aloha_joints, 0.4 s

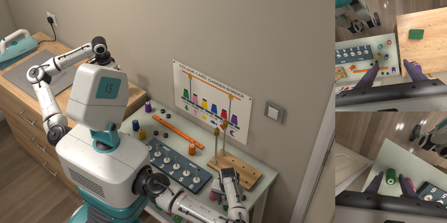R joints 101 94 -121 129 73 -68 25, 326 -389 38, 14 3 -99, -22 98 0, 58. L joints 125 58 -100 100 109 -103 34, 442 310 326, 9 -1 -100, 14 99 0, 90. Torso joints 364. Base. Camera -547 -761 1554, 57 43 -70, 56 -83 -6
[2.188, 1.014, -1.744, 1.737, 1.904, -1.792, 0.600, 0.70, 1.763, 1.646, -2.113, 2.246, 1.269, -1.180, 0.434, 0.45, 0.364, 0.000, 0.000, 0.000]

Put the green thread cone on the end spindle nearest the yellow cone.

[2.188, 1.014, -1.744, 1.737, 1.904, -1.792, 0.600, 0.70, 1.761, 1.641, -2.114, 2.237, 1.278, -1.179, 0.438, 0.14, 0.364, 0.000, 0.000, 0.000]
